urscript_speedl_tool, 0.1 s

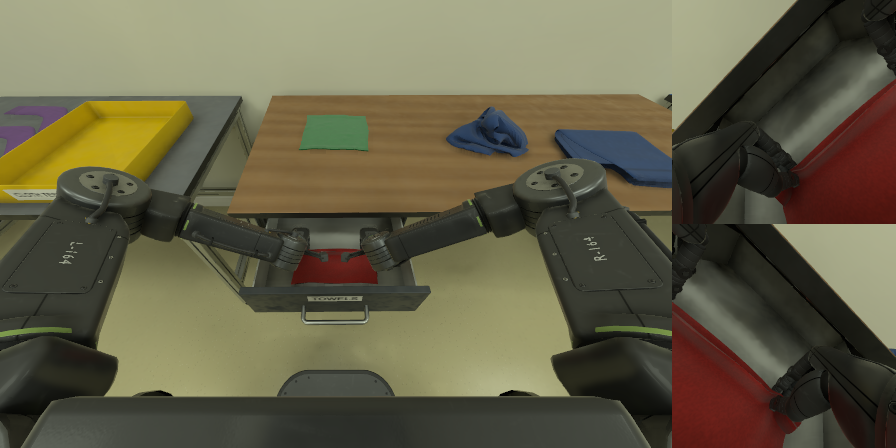R 86 587 366, 1 100 8, -1 -8 100, 1, tips 12 29 105, 18 42 106, 4 42 105, -11 38 102, -23 72 92. L -93 586 366, 0 100 8, 0 8 -100, 2, tips 13 -28 105, 19 -43 106, 7 -42 106, -11 -39 102, -23 -40 92. Base. Head 0 52. Camera 1270, 0 79 62, 100 0 0

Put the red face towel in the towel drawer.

speedl(in_tool([0.003, 0.012, 0.006, 0.00, 0.00, 0.00]), a=5) # right
rq_move(255) # right
set_thumb([0.000, 0.000, 0.000]) # right
set_index([0.000, 0.000, 0.000]) # right
set_middle([0.000, 0.000, 0.000]) # right
set_ring([0.000, 0.000, 0.000]) # right
set_little([0.000, 0.000, 0.000]) # right
speedl(in_tool([0.001, -0.011, 0.006, 0.07, 0.00, 0.00]), a=5) # left
rq_move(255) # left
set_thumb([0.000, 0.000, 0.000]) # left
set_index([0.000, 0.000, 0.000]) # left
set_middle([0.000, 0.000, 0.000]) # left
set_ring([0.000, 0.000, 0.000]) # left
set_little([0.000, 0.000, 0.000]) # left
set_base([0.000, 0.000, 0.00])
set_head([0.00, 0.00])
